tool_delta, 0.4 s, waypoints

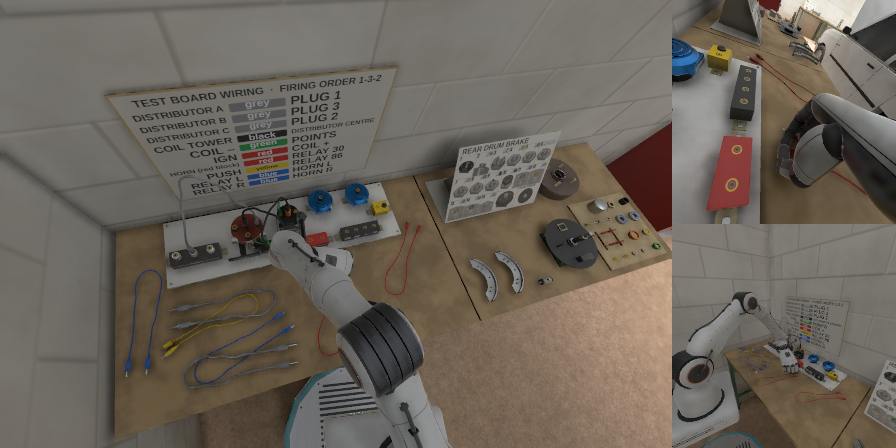R 104 985 329, 5 98 19, 99 -2 -14, 0, tips 25 56 154, 27 73 156, 9 63 92, -14 59 82, -31 59 74. Base. Camera 989, 10 89 44, 99 -11 0

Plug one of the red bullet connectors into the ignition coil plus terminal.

R487484503500500500500t501505497i501497498m500501500r500501499l501500500 B500500500
